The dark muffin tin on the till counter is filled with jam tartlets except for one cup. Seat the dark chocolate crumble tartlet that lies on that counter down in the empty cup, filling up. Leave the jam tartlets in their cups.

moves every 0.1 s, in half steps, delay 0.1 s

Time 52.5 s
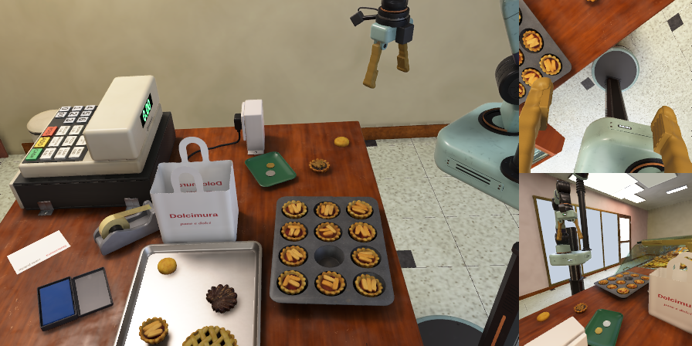C537 R567620498500600500578500562100e616563485

hold
R497508503500498502500
R489522507502494501500
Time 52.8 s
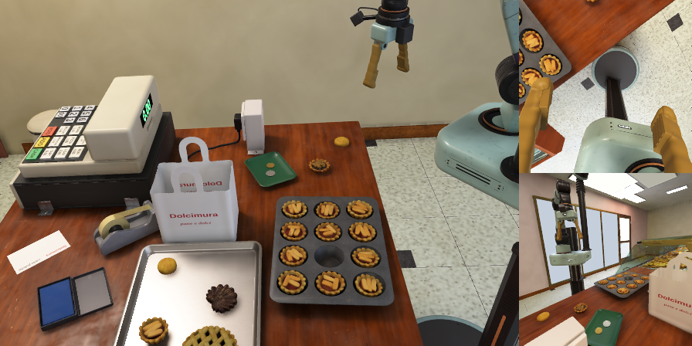C537 R567620498500600500578500562100e616563485

R474546513507488504500
R459572519511480510500
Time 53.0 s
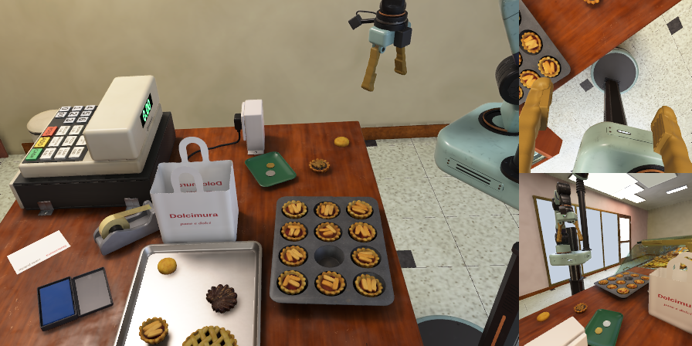C537 R565623499499600501577500564100e616563485

R450590523511474512500
R447598526512472514500
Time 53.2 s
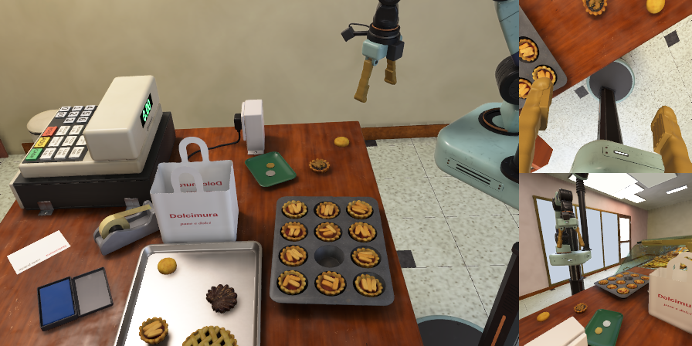C537 R560631501495600505571500570100e613564486

R445600528512470515500
R445600526513470517500
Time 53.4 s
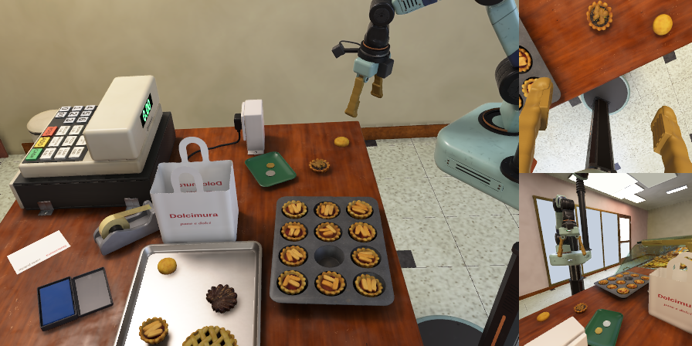C537 R555642504491599508564500577100e608566487

R445600526511470518500
R445600526511470518500
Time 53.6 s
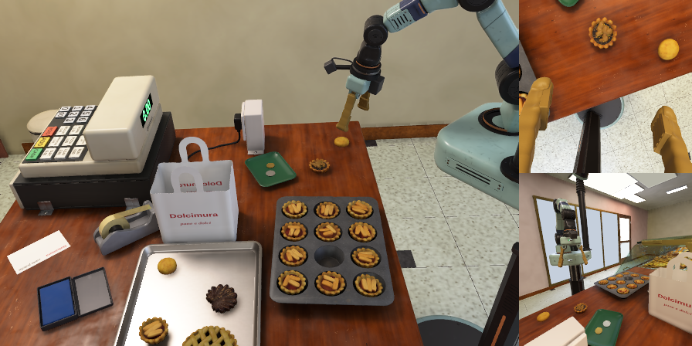C537 R549653506484598511555500584100e603569488

R445598526509470518500
R446594524509472518500
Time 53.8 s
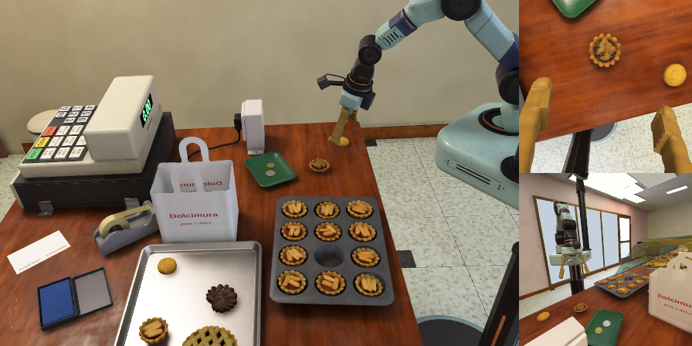C537 R543663509477597512546500589100e597574491

R457578519506476517500
R470554514505482513500
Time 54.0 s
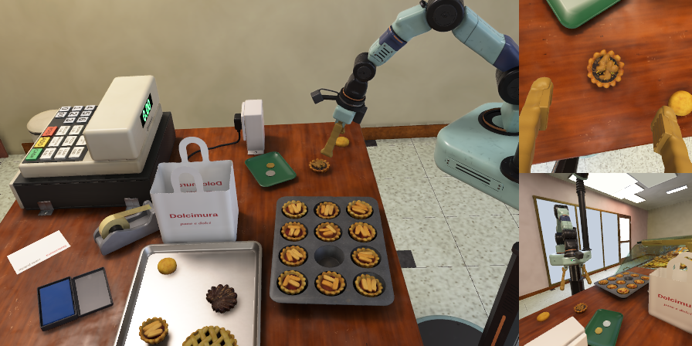C537 R538673511471595511537500593100e592580493

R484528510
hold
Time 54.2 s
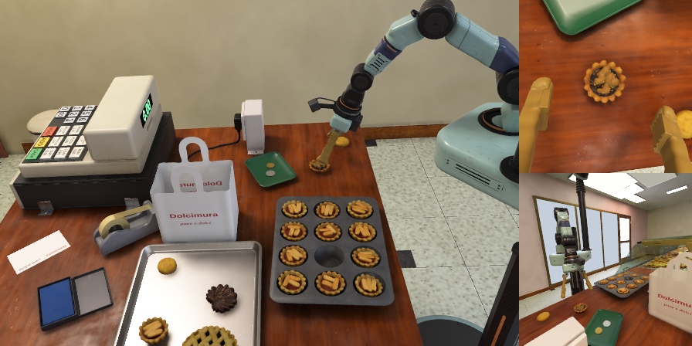C537 R535678513467594511531500595100e589585495

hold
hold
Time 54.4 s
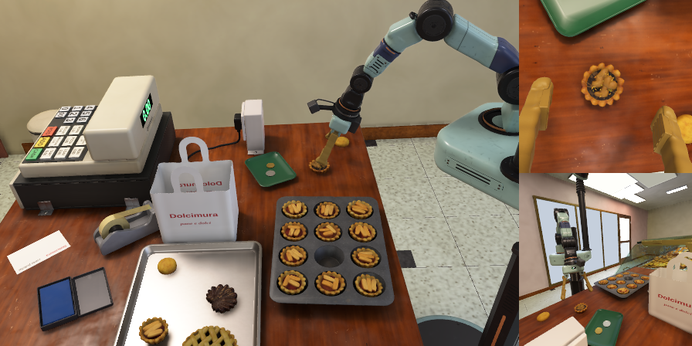C537 R535678513466593511531500595100e588586495

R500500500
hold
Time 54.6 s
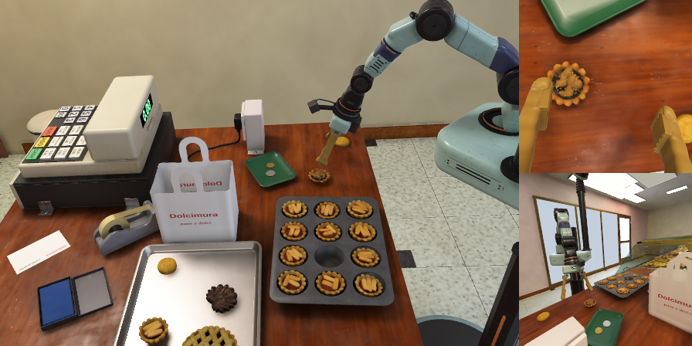C537 R535678513466593511531500595100e588586495

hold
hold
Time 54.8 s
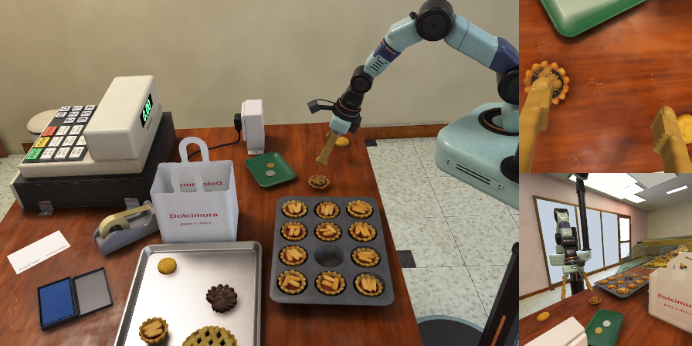C537 R535678513466593511531500595100e588586495

R499500490
R497500478
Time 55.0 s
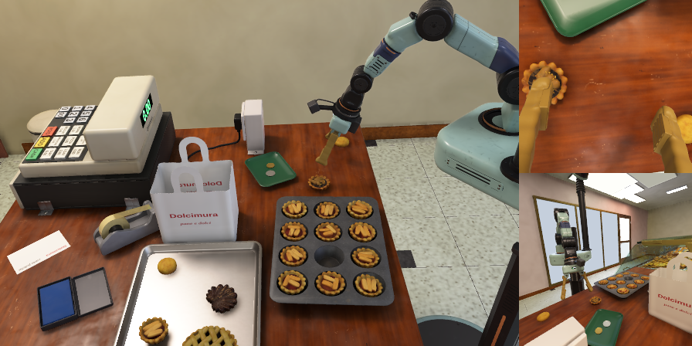C537 R535678513466593511531500595100e588586495

R494500458
R494500442
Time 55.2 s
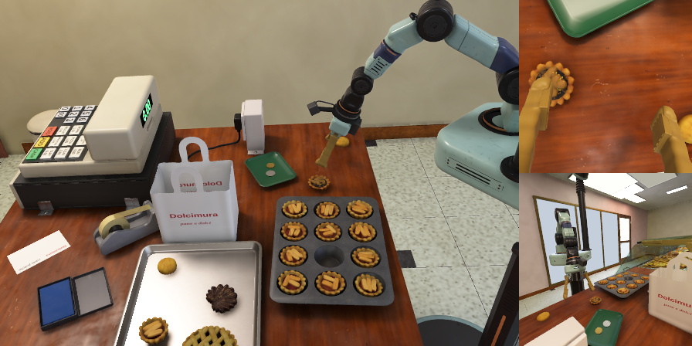C537 R534678510466593511531500595100e588586494

R491500432
R492500434
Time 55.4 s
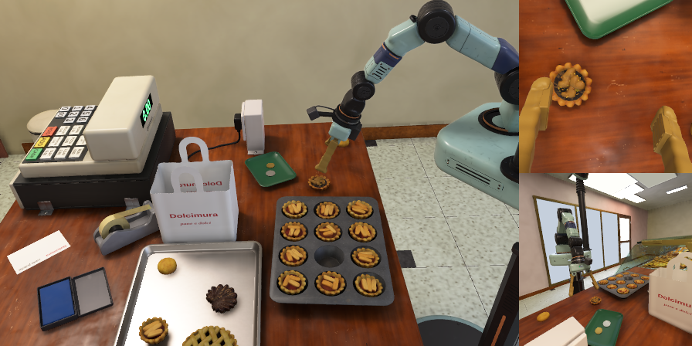C537 R534678503466593512531499595100e587585491

R494500450
R498500468
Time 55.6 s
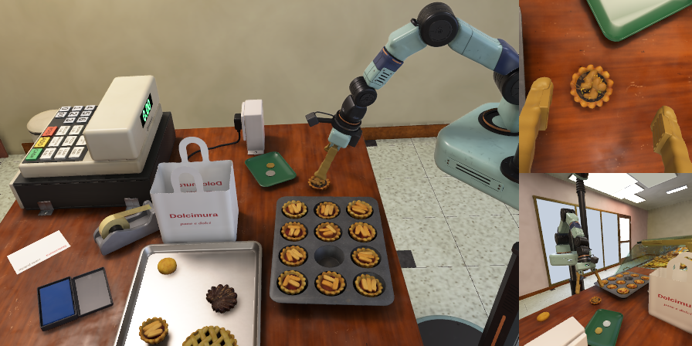C537 R533678497466593512531499595100e587585487

R500500485498498500500
hold
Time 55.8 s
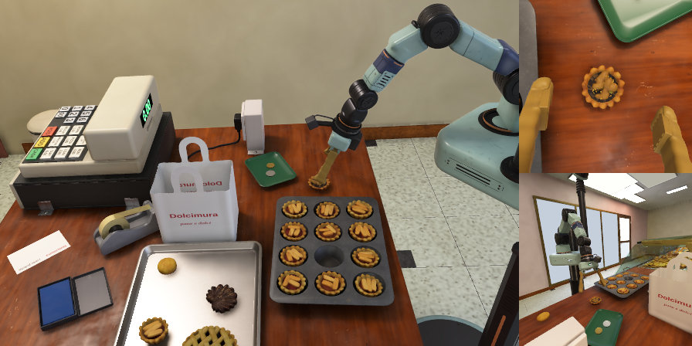C537 R532678494466593512531499595100e586585485

hold
hold
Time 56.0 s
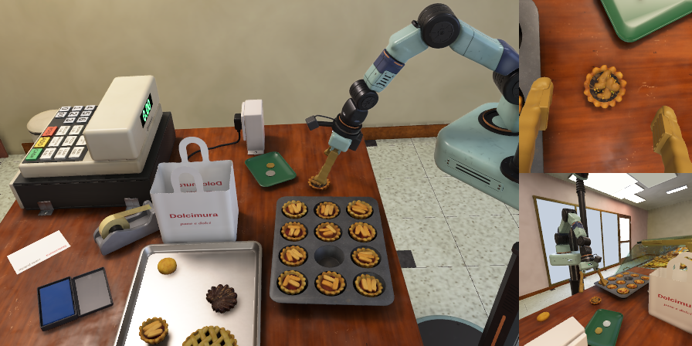C537 R532678494466593511531500595100e586585485

R500500500
R496504501500500500472
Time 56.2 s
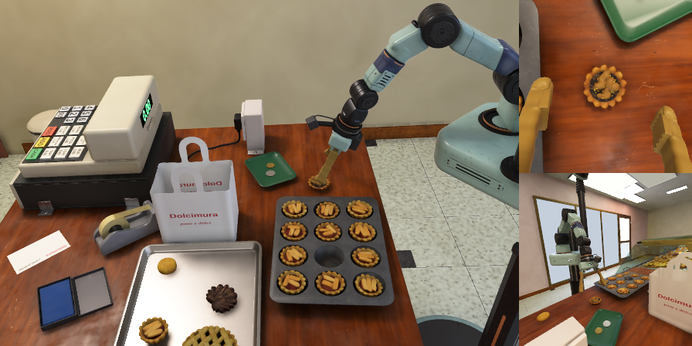C537 R532678494466593511531500595100e586585485

R490512502
R483522506
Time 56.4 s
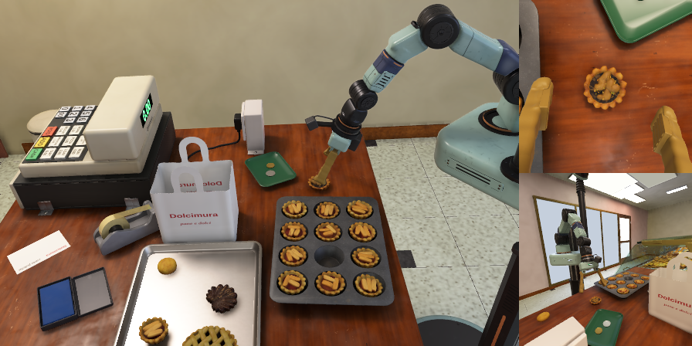C537 R532679494466593511531500595100e586586485

R478534510
R481540507
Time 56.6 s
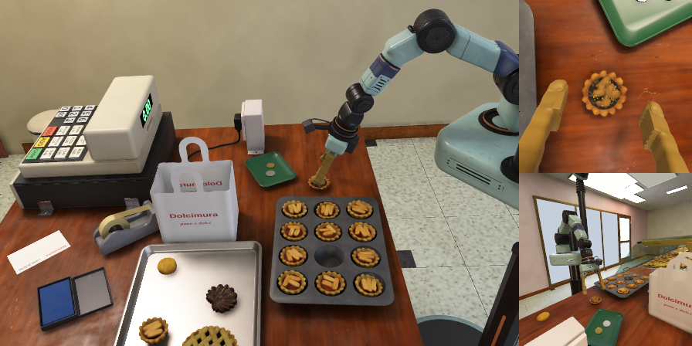C537 R530682494466593511531500595072e585588485

R488538503
R496528501
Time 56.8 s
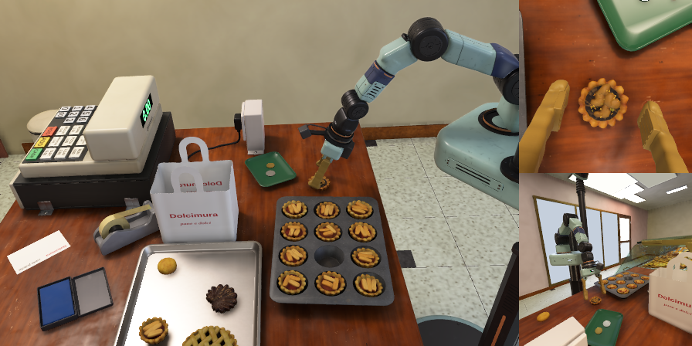C537 R528686495466593511531500595072e583592486

R500518502
R502510501
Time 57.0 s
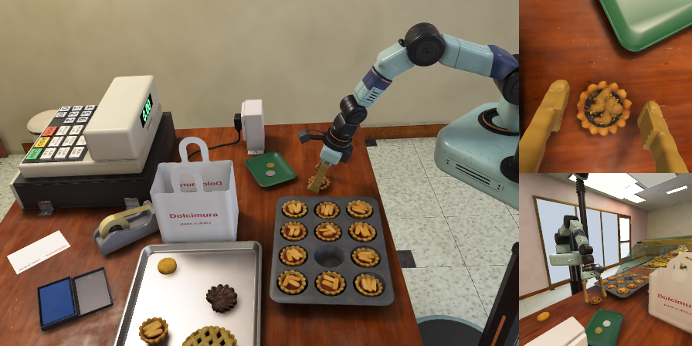C537 R528689495466593511531500595072e581595486

R500504500
hold
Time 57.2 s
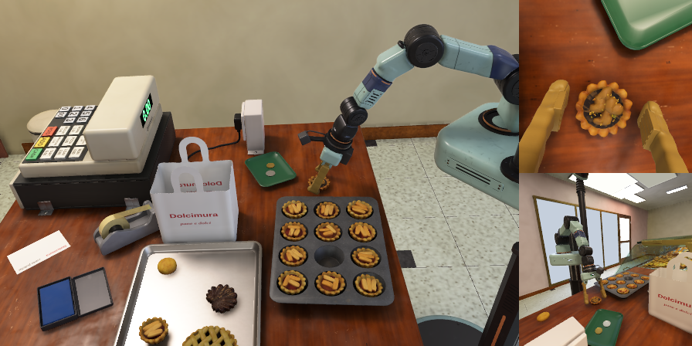C537 R528690495466593511531500595072e581596486

hold
R500500500500500500477
hold
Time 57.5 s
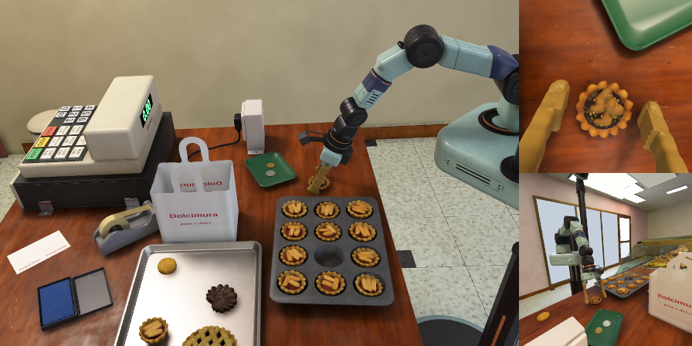C537 R528690495466593511531500595072e581596486

hold
hold
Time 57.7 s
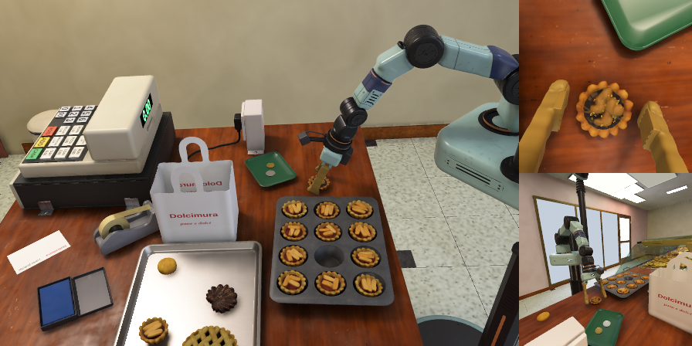C537 R528690495466593511531500595068e581596486

hold
hold
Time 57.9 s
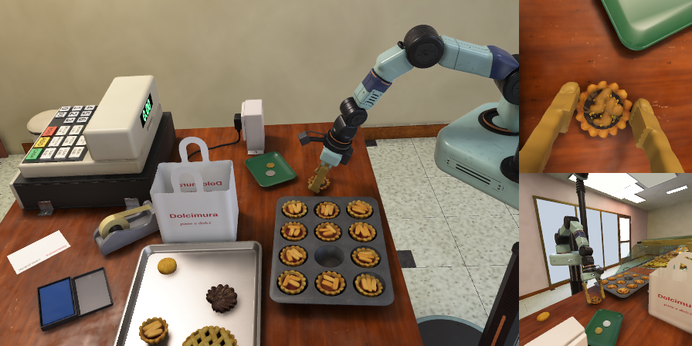C537 R528690495466593511531500595053e581596486

hold
hold
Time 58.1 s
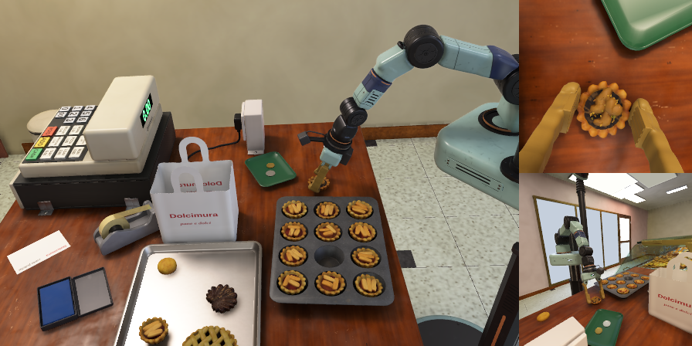C537 R528690495466593511531500595051e581596486

hold
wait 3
R502490500
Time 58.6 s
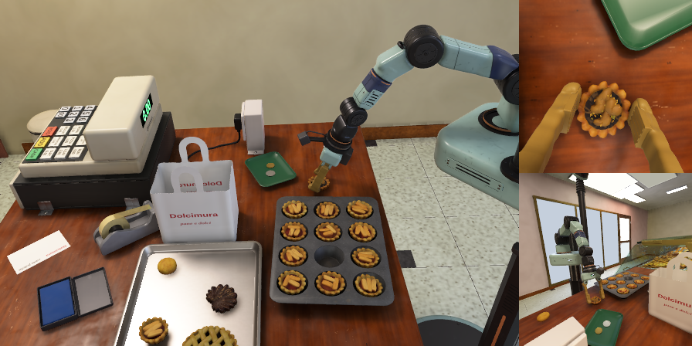C537 R528690495466593511531500595050e581596486

R501478498500496500500
R500458492500490500500
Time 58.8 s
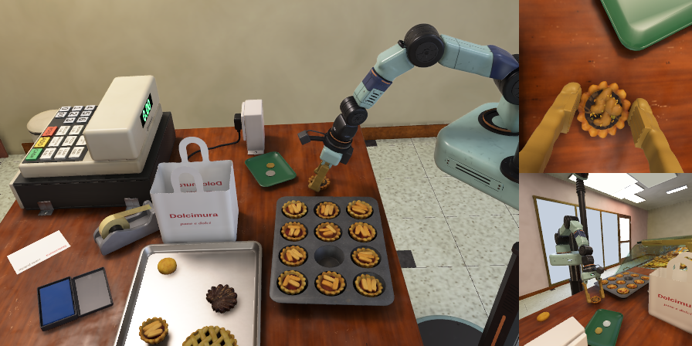C537 R528689495466593511530500595050e581596486

R499444482500486500500
R500438459500476500500
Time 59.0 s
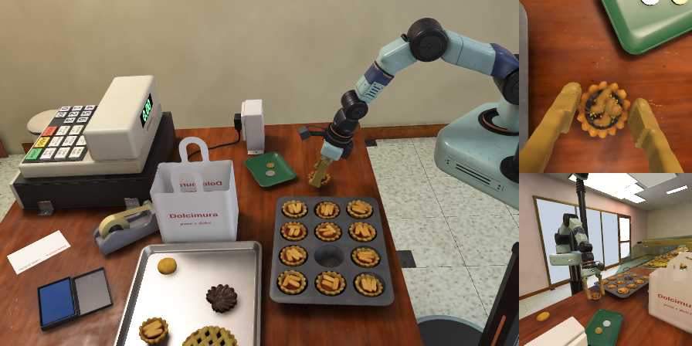C537 R527684494465593509526500596050e582593486

R500442434500468500500
R500462418500462500500
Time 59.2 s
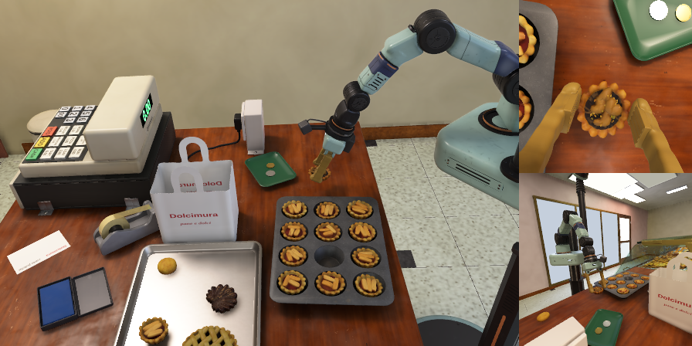C537 R528677489465593506517500599050e585588484

R500482409500460500500
R499494407500460500500
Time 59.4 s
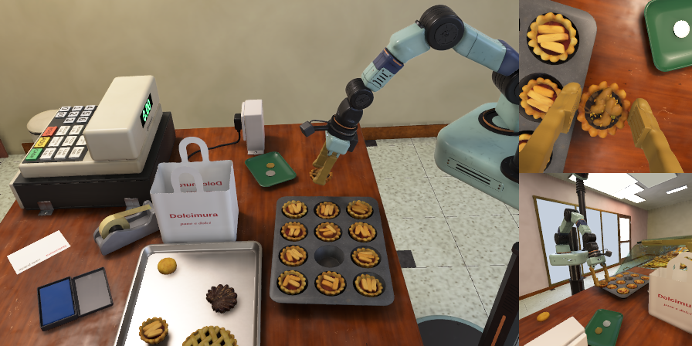C537 R528674480464593502503499600050e587585481

R499498407498460500500
R499502405498458499500
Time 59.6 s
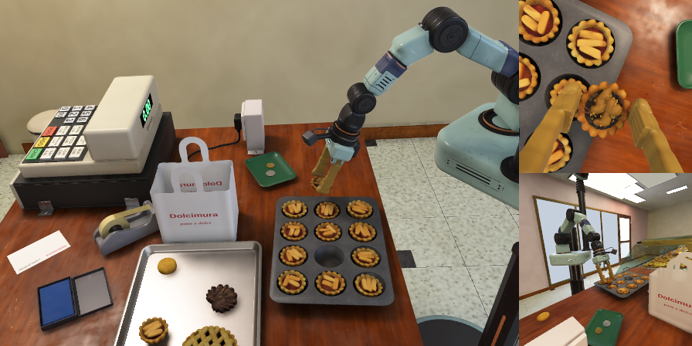C537 R527673471464593497489499599050e587584477

R498502403498458499500
R500500403498458500500
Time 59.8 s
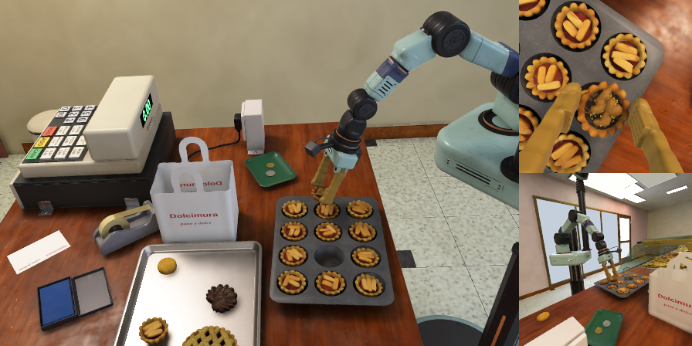C537 R527673461465593492474499597050e587585474

R500502401498460500500
R499506399498460500500
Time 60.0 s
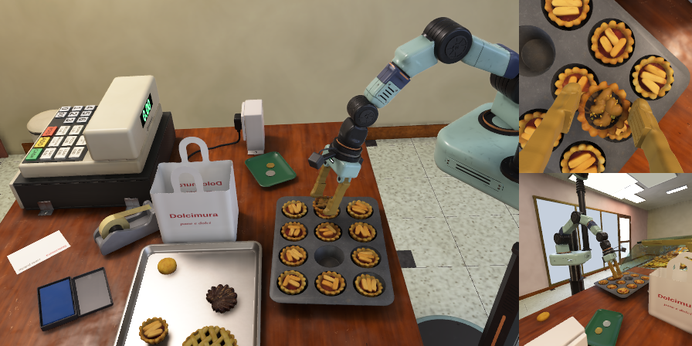C537 R527673451467593486461499592050e586587470

R500510401498460500500
R500514409500462500500
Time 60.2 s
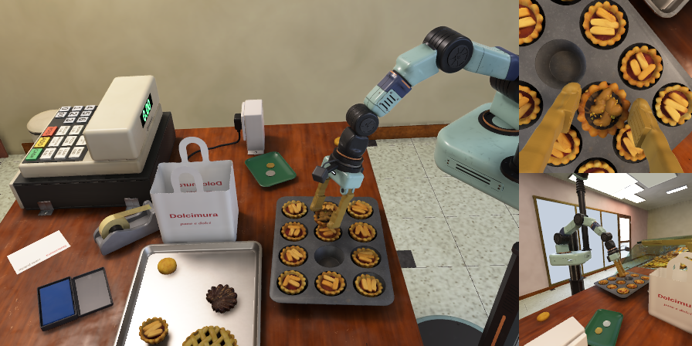C537 R527674440469593482448499585050e586590466

R501520421500468500500
R500520444498478499500
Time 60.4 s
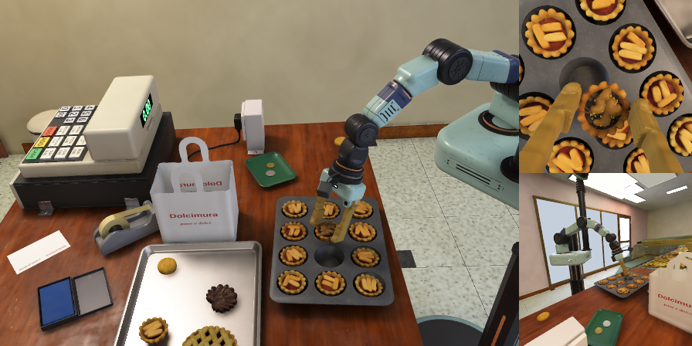C537 R527675431472594479437499578050e585594462

R502516467498486499500
R500510485
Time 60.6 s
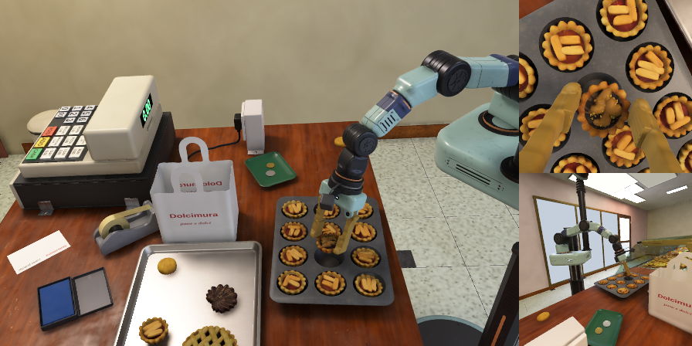C537 R527677426474594476432500573050e584599459

hold
hold
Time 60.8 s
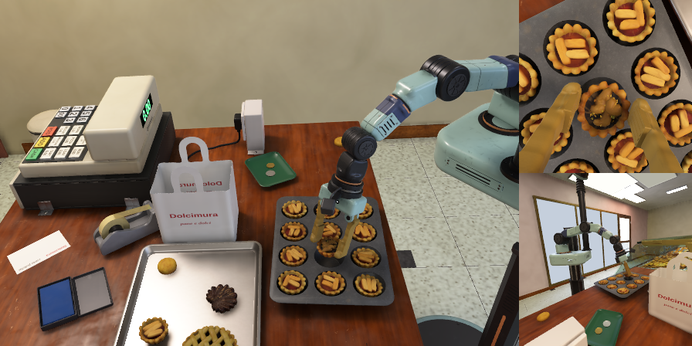C537 R527678425475594476431500572050e584601459

hold
R500504502499500502500
R500510502
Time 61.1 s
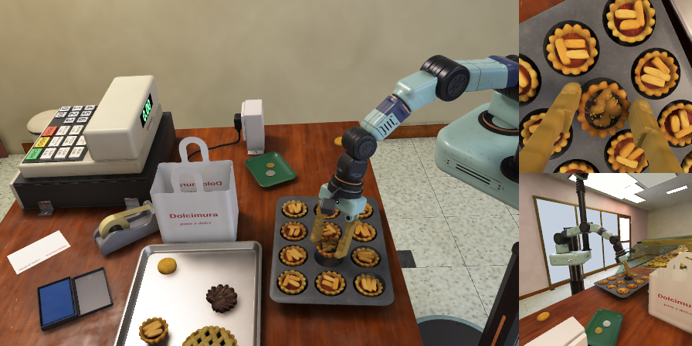C537 R527678425474594476431500572050e584601459

R500516502
R500520502
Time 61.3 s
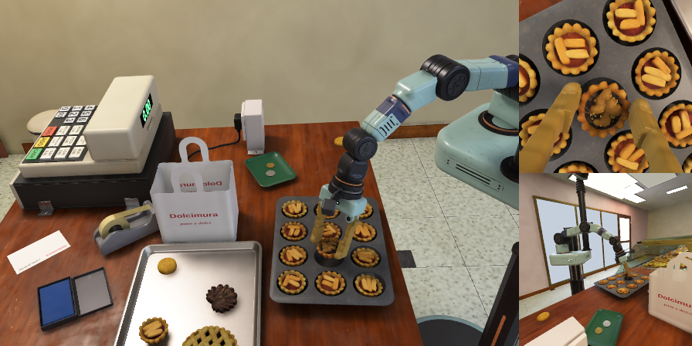C537 R527679425474593475431500572050e584601459

R502520501
R500516502
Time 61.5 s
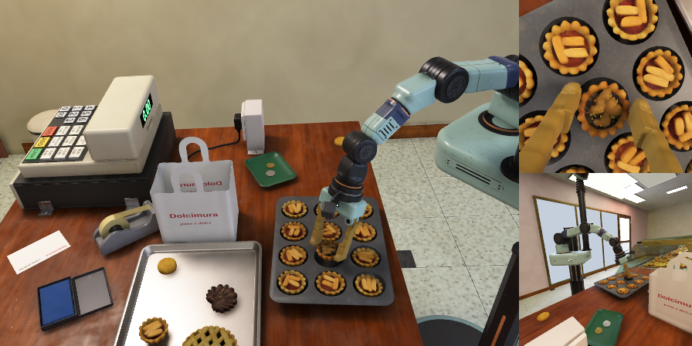C537 R527681425474593475431500572050e584602459

R500510502
R500506500
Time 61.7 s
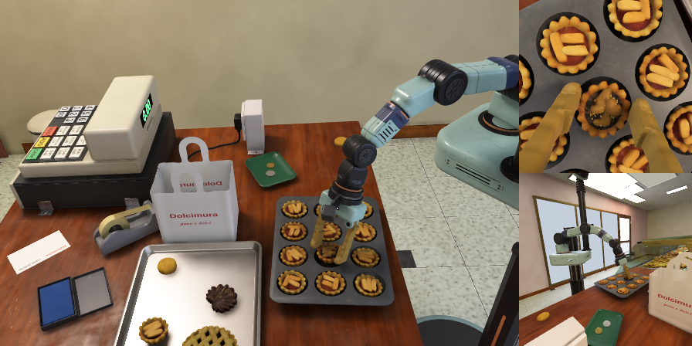C537 R527683425474593475431500572050e583603459

hold
hold
